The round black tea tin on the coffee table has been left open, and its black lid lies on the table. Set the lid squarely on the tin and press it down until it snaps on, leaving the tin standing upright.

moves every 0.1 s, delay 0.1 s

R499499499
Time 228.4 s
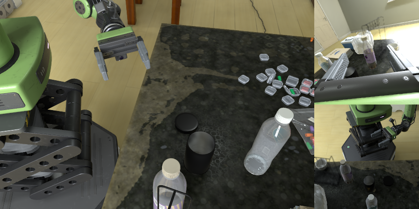C550 R481602363531507405405509469094e438548432

R504504501501498501500
R510511503502494502500
R517518505503490504500
R521524507504486506500
R523526508505484507500
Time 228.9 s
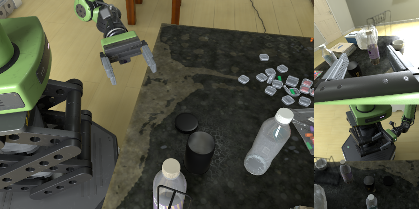C550 R487609365541511409409505460094e438550432

R521525508505483508500
R520523507505483508500
R519523507505483507500
R518522507505483507500
R517522507505483508500
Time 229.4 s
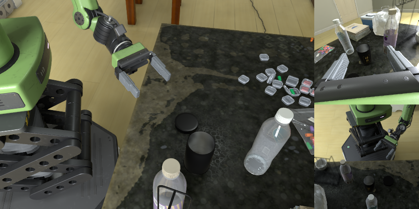C550 R498622369564526427425498434094e439555431

R517522507505483508500
R516522507506483507500
R516522508506483507500
R516522508505483507500
R516524507505482507500
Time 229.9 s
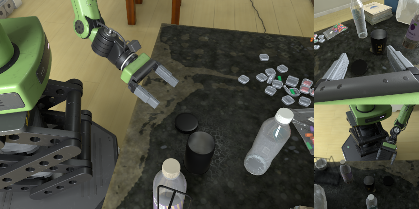C550 R507635374578541452449496414094e443560429

R516525507505482508500
R517527507505483508500
R518530507505483507500
R518533506504486506500
R517533503503492504500
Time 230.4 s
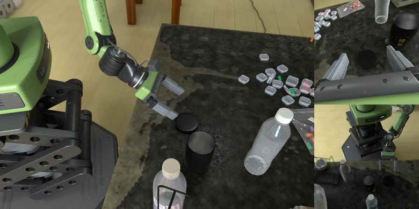C550 R517650378582555482479499402094e451567422

R514529501502496502500
R510522499
R506513499
hold
hold
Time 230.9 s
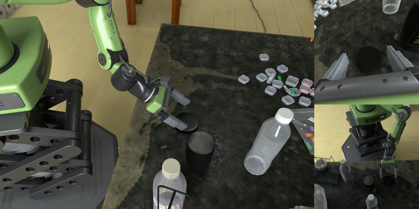C550 R523663379581557487484500401094e456577415

hold
R499499500
R500500499
R503504499
R506508498
R506513498
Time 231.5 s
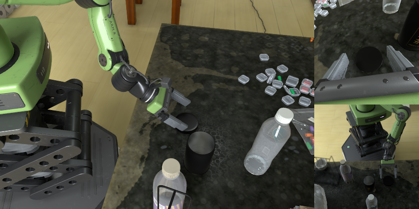C550 R523664378581557487484500401094e456578414

R505514497
R503511498
R501507499
R500503500
hold
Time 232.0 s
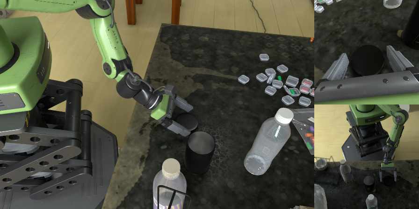C550 R526670378581557487484500401094e456583411

hold
R500499500500500500472
hold
hold
R499499499
hold
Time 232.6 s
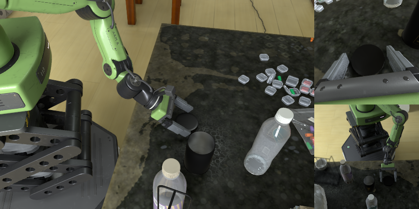C550 R526671378581557487484500401087e456584411

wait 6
R499498499
hold
hold
R500497499
R500491499
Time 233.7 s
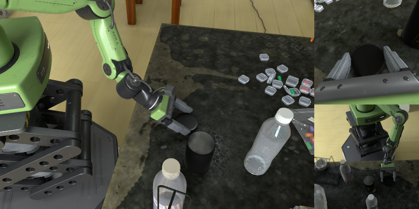C550 R525671378581557487484500401080e456584411

R500483499
R500472499500502500500
R500463497500503500500e507465509
R500457492500505500500e508460507
R501454487500506500500e507459505
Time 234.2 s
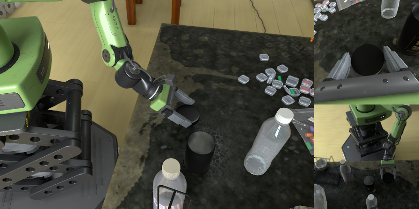C550 R526657377580558485482500402080e458573414

R502456481500506499500e508460500
R503462475500505500500
R504473471500504500500
R504484471500504500500
R503493475
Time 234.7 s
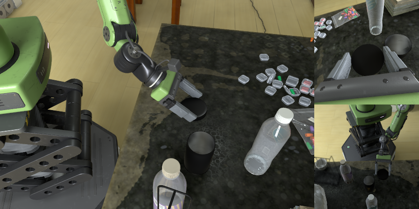C550 R527639365579557477472500404078e463554413

R502497481500502500500
R500499490
R500499497
hold
hold
R500499492
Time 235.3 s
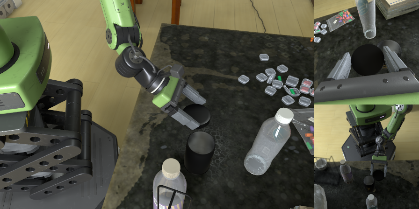C550 R528638359578557475470500405078e467553408

R501499483
R503499474
R504500469
R503503470
R502505475
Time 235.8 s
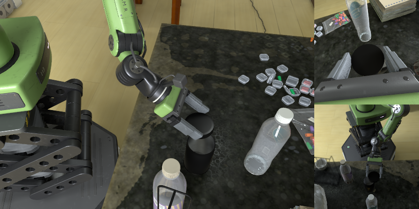C550 R530638349578557475470500405078e471555402

R501507484
R501507492
R500505497
hold
hold
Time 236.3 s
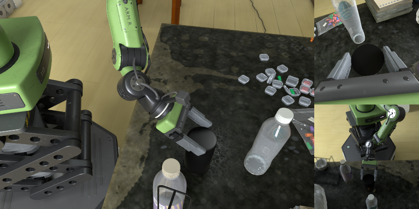C550 R531642341578557475470500405078e474559396

hold
R500500499
R500502500
R499503500
R499504500
R499504500
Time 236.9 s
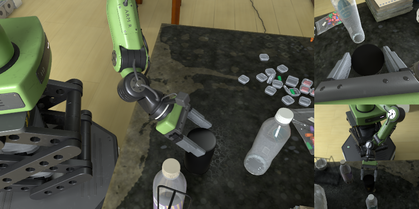C550 R531643341578557475470500405078e474560396

R500504499
R500504499
R499504500
R499504500
R499504500500499500500
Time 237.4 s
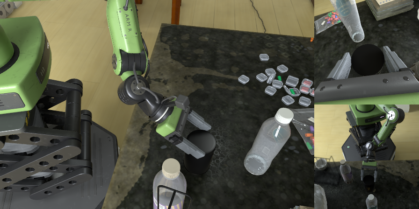C550 R531645341578557475470500405078e474562395

R499499500500500500500
hold
hold
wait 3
R499500500500499500511
R499499500
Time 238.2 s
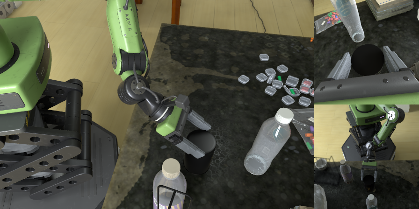C550 R531645341578557475470500405078e474562396

R499492499
R500485499
R499485500
R499490500501500500490
R499494500501500500490
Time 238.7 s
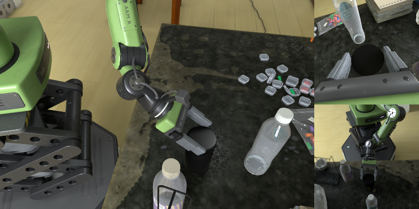C550 R530641342578557476471500404087e474558396

R498497499500500499460
R498499499500500499460
R498501499500500500463
R499502500
R499502500
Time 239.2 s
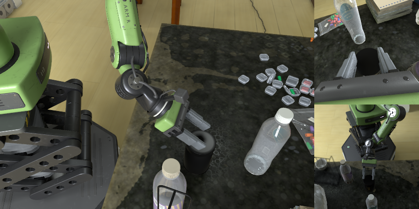C550 R530640341579557476471500404045e474558396

R499503500
R499504499
R500505499
R499507500
R498509500
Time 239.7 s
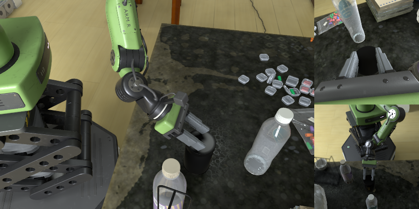C550 R530643342579557476471500404044e474560396

R497511500
R497514500
R497517501
R497519501
R496521500
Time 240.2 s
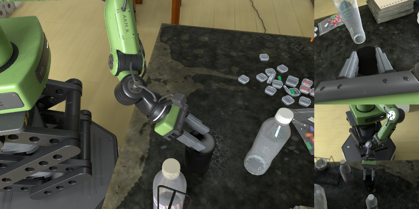C550 R530643342581554476472500404044e474563396

hold
hold
hold
R496509500
R497496500
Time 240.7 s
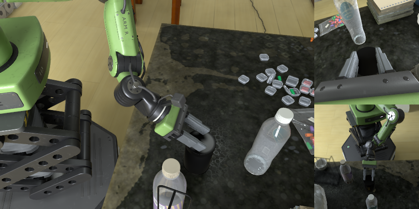C550 R530643342581553476472500404044e474564396

R497482501
R492468502501500502540
R482465505500500501540
R477468506500500500540
R477475507500500500540
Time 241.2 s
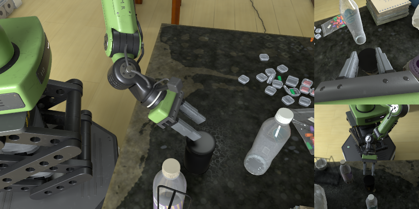C550 R525631343579557476471500404044e473552399

R479481506500500500540
R483487505500500500539
R488491503
R494495502
R497497500
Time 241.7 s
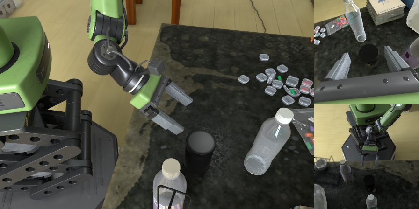C550 R516624346578557476471500404084e468546406

hold
hold
hold
hold
hold
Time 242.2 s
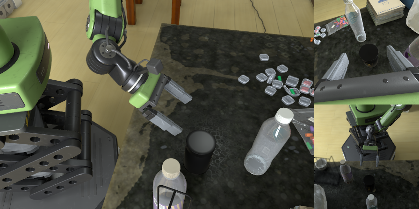C550 R516623346579557476471500404094e468546407

hold
hold
hold
hold
hold
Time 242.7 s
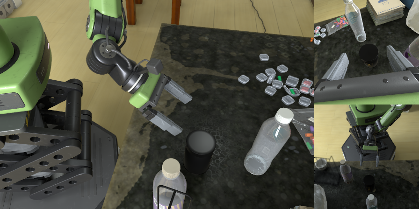C550 R516624346579557476471500404094e468546407

done
